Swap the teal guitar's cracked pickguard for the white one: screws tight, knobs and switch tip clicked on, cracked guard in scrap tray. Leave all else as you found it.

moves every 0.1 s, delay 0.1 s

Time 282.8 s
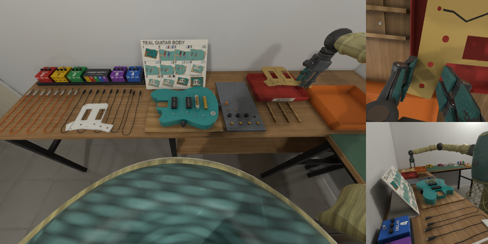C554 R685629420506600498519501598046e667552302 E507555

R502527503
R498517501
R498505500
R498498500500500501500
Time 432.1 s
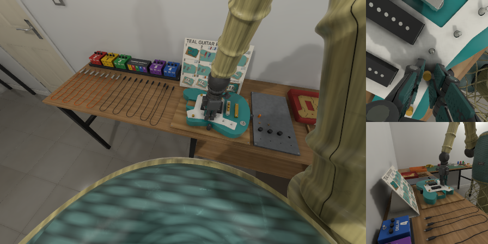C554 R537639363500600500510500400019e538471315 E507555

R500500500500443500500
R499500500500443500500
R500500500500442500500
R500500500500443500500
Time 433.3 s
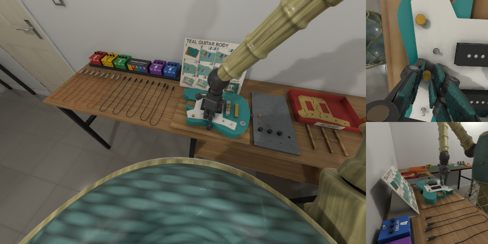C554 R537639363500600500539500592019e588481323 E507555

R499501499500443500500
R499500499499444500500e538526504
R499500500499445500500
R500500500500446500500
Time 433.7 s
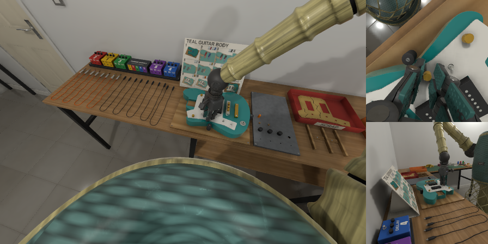C554 R537639363500600500454500589019e606491325 E507555

R500500500500447501500e528521502
R499500499500448500500
R500500500500448500500e521519502
R499500500500448500500
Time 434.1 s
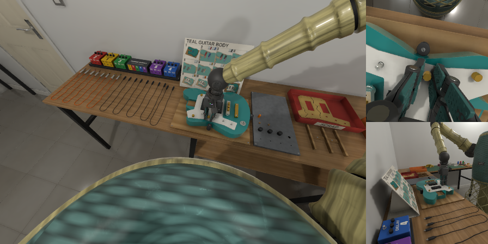C554 R537639363500600500404500528019e617500326 E507555

R499501500500448500500e518519502
R499500500500448500500
R500500500500448500500e515517501
R500500500500453500481
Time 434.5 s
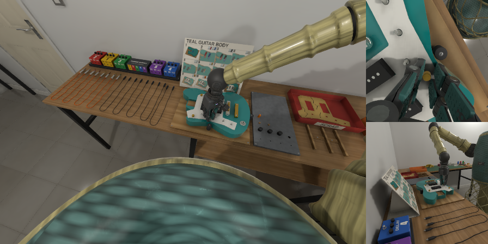C554 R537639363500600500413500450019e625508327 E507555

R500500499499473500500
R500500500500498500500
R500500500500525500500e496494499
R500499500500544500500
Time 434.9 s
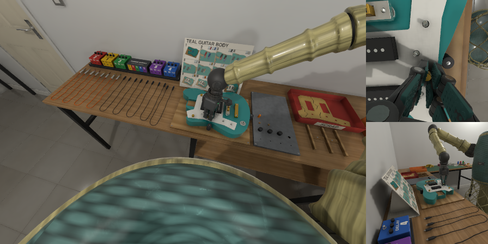C554 R537640363500600500440500420008e628511327 E507555

R500499500500552500500e487485499
R500499500500553500500
R500499500500553500500e484483498
R500499500500552499500
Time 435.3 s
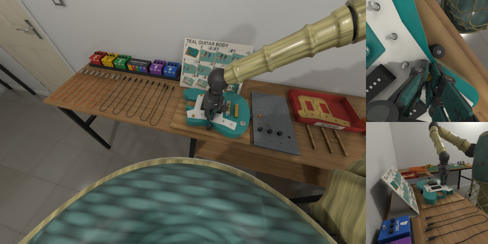C554 R537640363499600500402499480008e623506326 E507555

R500499500500552499500e480481498
R500499500500552499500
R500499500500553500500
R500499500500554500500e473478497
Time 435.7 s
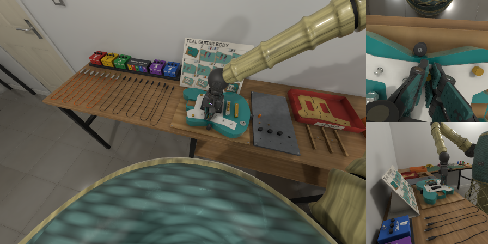C554 R537639363499600500418499557008e614497325 E507555

R500499500500555499500
R500499500499556499500
R500500500499558499500e462477496
R500499500500558499500
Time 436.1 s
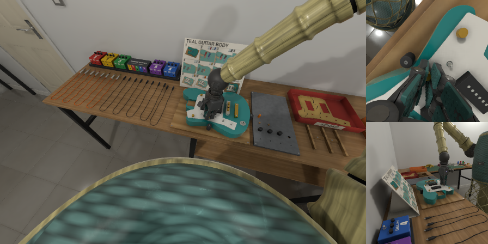C554 R537640363499600500488500599008e600487324 E507555

R500499500500557499500
R500499500500557499500
R500499500500558499500e455483494
R500499499500558499500
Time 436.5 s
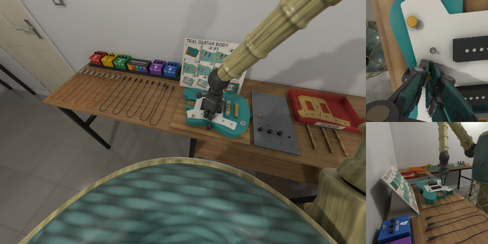C554 R537640363499600500569501572008e582478322 E507555

R500499499499557499500
R500499499499557499500
R500499499499557499500
R500499499499558499500
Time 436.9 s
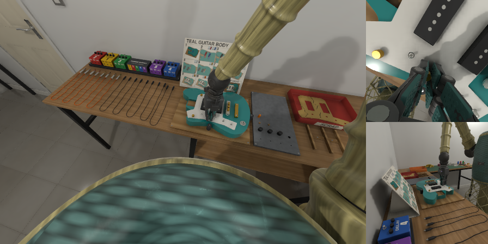C554 R537640363499600500600501492008e564473319 E507555

R500499499499557499500
R500499499499557499500e465498495
R500499499499557499500
R500499499499557499500
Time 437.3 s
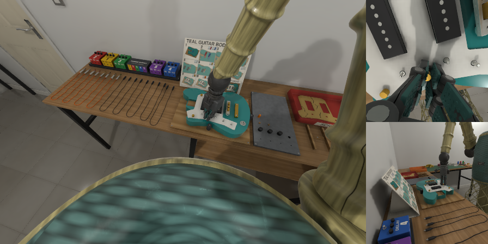C554 R537640363499600500557501418008e548471317 E507555

R500499500499548499500
R500499500499526499500e484501497
hold
hold
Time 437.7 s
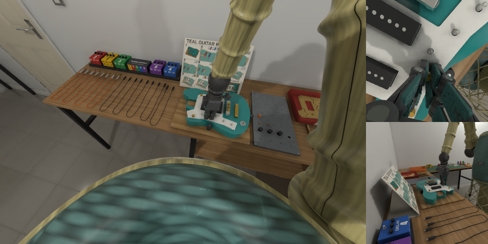C554 R537640363499600500494500400008e537472315 E507555

R500499500500499500511
hold
hold
hold
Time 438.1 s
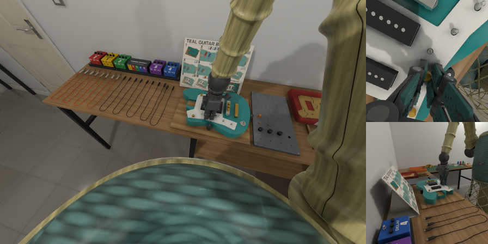C554 R537640363499600500494500400018e537472315 E507555

R500500500500498500500
R500500500500480500500
R500500499500457500500
R500500499500446500500
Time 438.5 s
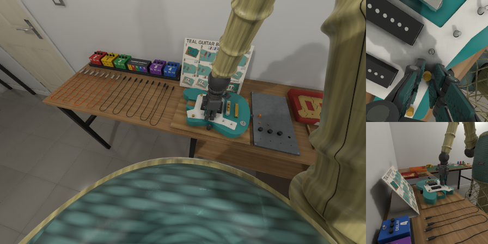C554 R537639363499600500507500400019e540471315 E507555

R500500500500443500500
R500500500500443500500
R500500500500443500500e537503506
R500500500500443501500
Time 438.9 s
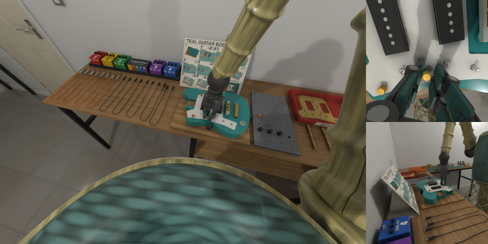C554 R537639363500600500580500440019e552471317 E507555

R501500500500443501500
R500500500500443500500
R499500500500443500500
R499500500500443500500e543513506
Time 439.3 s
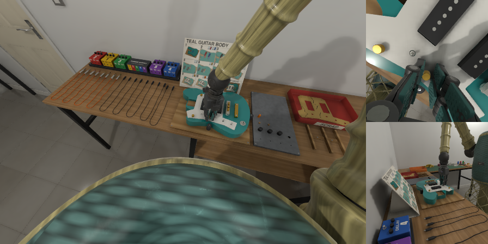C554 R537640363499600499597501524019e569474320 E507555

R500500499500443500500
R501500500500443500500e546519506
R500500500500443500500
R499500500500443501500
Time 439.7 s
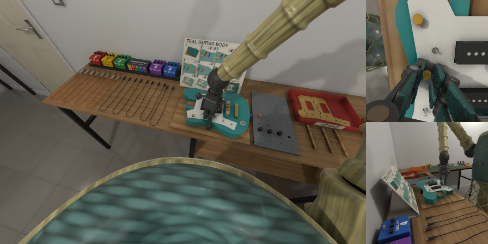C554 R537639363500600499543501590019e589481323 E507555

R499500500500443501500e542525505
R499500500500443500500
R500500500500445500500e532524504
R499500499500446500500
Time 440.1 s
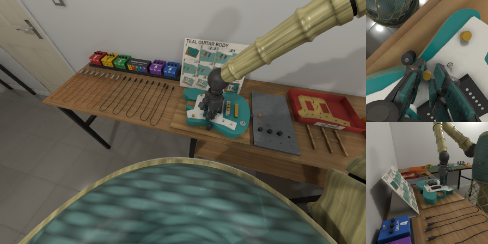C554 R537640363500600500458500591019e606492325 E507555

R499500499500447500500e526522502
R500500500500448500500
R500501500500448500500
R499500500500448500500e518518502
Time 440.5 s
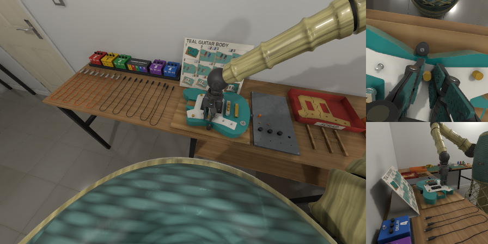C554 R537639363500600500405500531019e618501326 E507555

R499500499500448500500
R500500500500448500500e516517501
R500500500499447500500
R500500500499450500481e512515501
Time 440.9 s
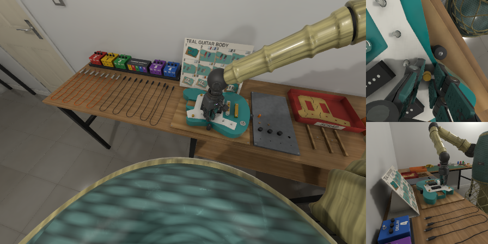C554 R537640363500600500412500453019e625509327 E507555

R499500500500469500500
R499500500500493500500
R500500500500520500500
R500500500500542500500e492489499
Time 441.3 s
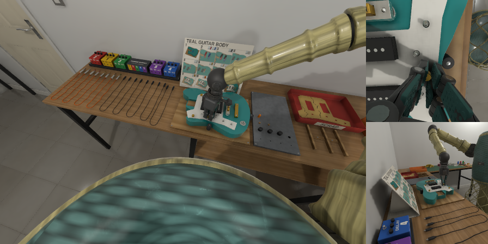C554 R537640363500600500442500419008e628513327 E507555

R500500500500551500500
R500500500500553500500e487484498
R500500500500553500500e486484499
R500500500500552499500
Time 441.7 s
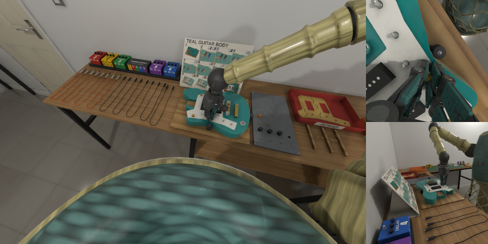C554 R537640363499600499403499476008e624507327 E507555

R500500500500552499500e481482499
R500500500500552499500
R500500500500552499500e477480498
R500500500500554499500
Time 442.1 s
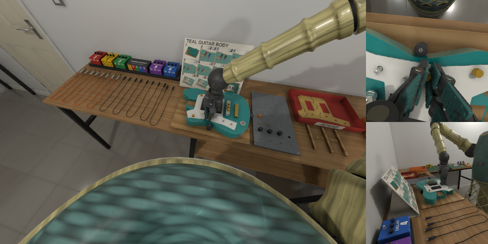C554 R537640363499600500416499554007e616499326 E507555

R500500500500555499500e471477497
R500500500500556499500
R500500500500557499500
R500500500500558499500e459476496
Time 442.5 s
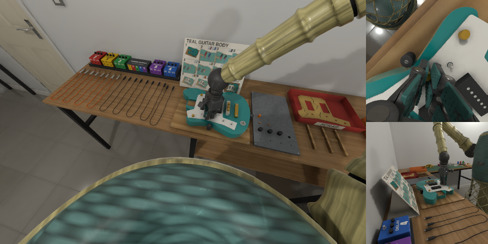C554 R537640363499600500483500599007e603489325 E507555

R500500500500558499500
R500500500499557499500
R500500500499557499500
R500500500500558499500
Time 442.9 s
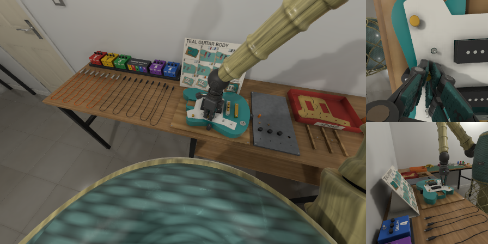C554 R537640363499600500566501575007e585480322 E507555

R500500500500558499500
R500500500500557499500e458490494
R500500500499557499500
R500500500499557499500
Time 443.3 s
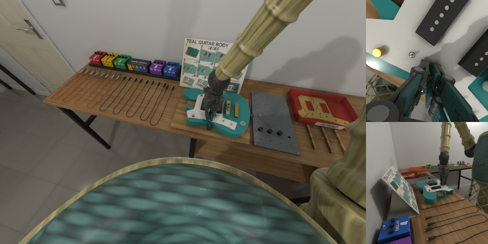C554 R537640363499600500600501497007e567474320 E507555

R500500500499557499500
R500500500499557499500
R500499500499557499500
R500499500499557499500e465499495
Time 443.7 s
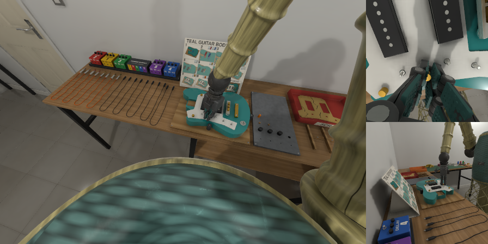C554 R537640363499600500561501421007e551471317 E507555

R500499500499552499500
R500499500499530499500
R500499500500509499500
hold
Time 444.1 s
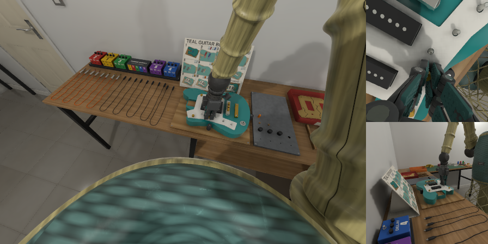C554 R537640363499600500495500400007e539472316 E507555

hold
R500499500500499499512
hold
hold
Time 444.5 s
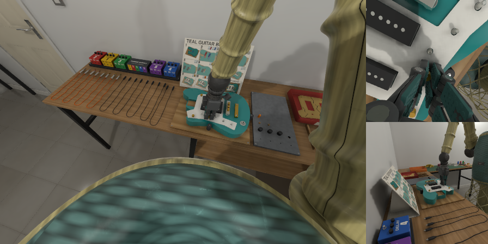C554 R537640363499600500494500400010e538472315 E507555

R500500499500500500500
R500501499500495500500
R500500500500473500500
R500500500500452500500
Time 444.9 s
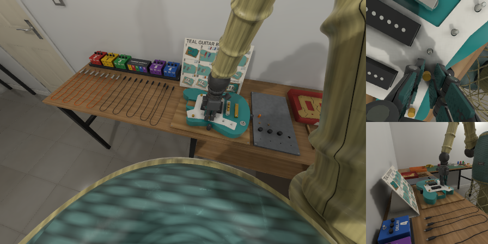C554 R537640363500600500497500400019e538472315 E507555

R500500500500444500500e536500506
R500500500500442500500
R500500500500442500500
R500500500500443500500
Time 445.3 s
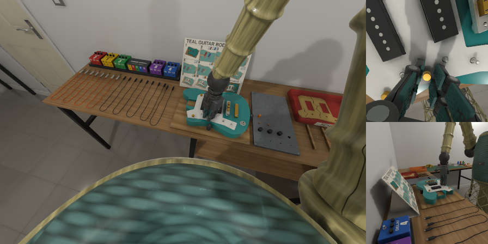C554 R537640363500600500570500429019e552472318 E507555

R500500500500444500500
R500500500500443500500
R500500499499443500500e544511506
R500500500499443500500
